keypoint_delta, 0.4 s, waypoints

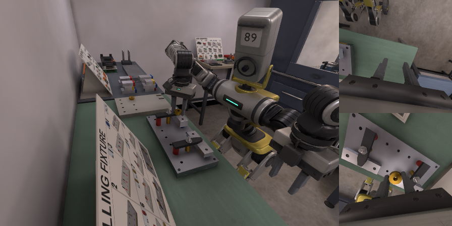R 57 334 600, 0 100 1, -91 0 42, 32. L 301 330 270, 0 100 0, 39 0 -92, 42. Base. Camera 449, 3 50 87, 100 -6 0

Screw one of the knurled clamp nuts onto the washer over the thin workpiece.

R531505414488499513511499484 L500500500
